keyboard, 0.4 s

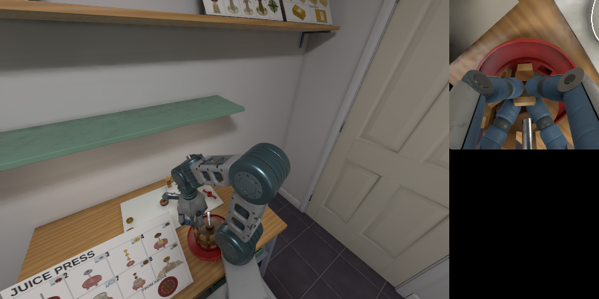R -125 621 400, 1 100 0, 77 -1 64, 12, tips 0 -14 157, 16 0 156, 0 17 157, -19 0 156. Base. Camera 781, 0 55 83, 100 0 0

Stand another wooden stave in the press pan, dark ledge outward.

> f13 x12 thumb -1 0 -1
